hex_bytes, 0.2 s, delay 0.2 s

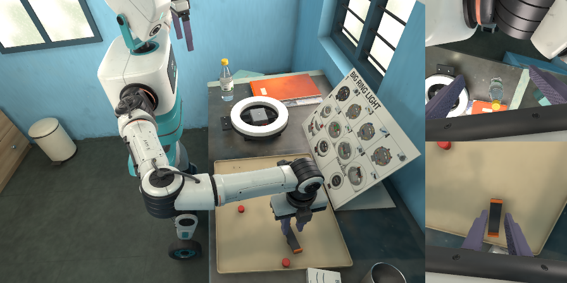R 148 719 329, 0 100 1, 99 0 17, 33. L -169 447 1037, 0 100 0, -41 0 91, 128. Base. Camera 789, -8 71 70, 99 11 0

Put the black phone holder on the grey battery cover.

800800800800800800BD9800800800800800800000800800800
